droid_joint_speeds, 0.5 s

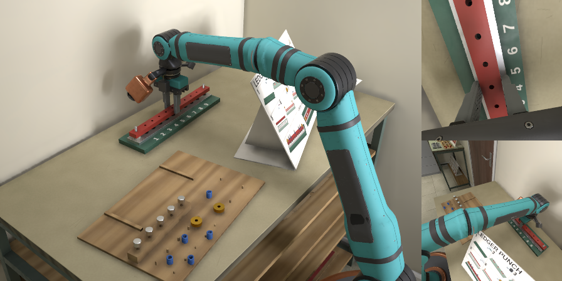R joints 3 21 79 0 80 -97, 867 -37 55, -1 0 -100, -100 -7 0, 30. Base. Camera -144 1001 878, 53 -65 -55, -78 -63 0

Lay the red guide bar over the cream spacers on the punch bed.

[0.00, 0.00, 0.00, 0.00, 0.00, 0.00, 0.60, 0.000, 0.000, 0.000]
